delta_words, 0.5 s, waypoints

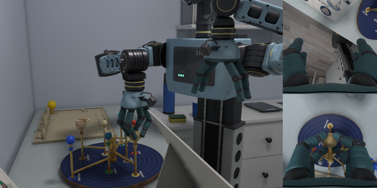R -20 289 792, 0 100 0, -78 0 -63, 11, tips 19 -13 131, 19 14 131, -19 13 131, -19 -12 131. L 205 142 697, 0 100 0, -70 0 71, 112, tips 19 66 131, 19 -66 131, -19 -66 131, -19 66 131. Base. Camera 448, 0 21 98, 100 0 0

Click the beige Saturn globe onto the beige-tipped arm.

R up 1 tipaway 0 open 11t499494500i500504500m500506500r500494500 L right 0 tipaway 0 B500500500
